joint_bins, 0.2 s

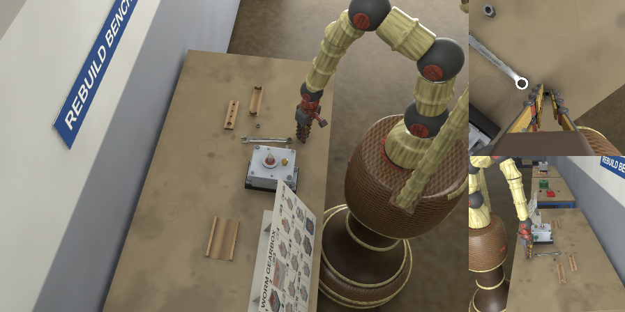R joints 0 10 51 107 1 11 15, 411 -1 21, 0 0 -100, -29 -96 0, 16. Torso joints 325. Base. Camera 61 962 1465, 32 -43 -85, -84 -54 -4

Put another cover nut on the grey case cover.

123 113 120 138 127 141 95 0 128 128 128 128
